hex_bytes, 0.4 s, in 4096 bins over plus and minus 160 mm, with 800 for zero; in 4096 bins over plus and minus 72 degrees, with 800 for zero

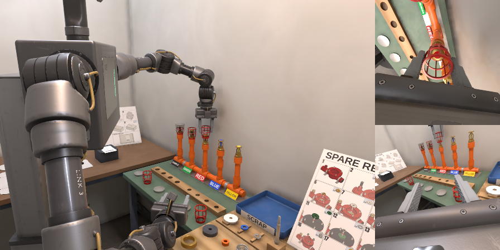R -36 483 836, 19 0 98, 98 0 -19, 66. L 102 394 1391, 0 100 0, 99 0 13, 50. Base. Camera 668, 0 25 97, 100 -1 0

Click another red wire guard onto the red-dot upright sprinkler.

8008008008008008006588008059F4800800800A1B800800800
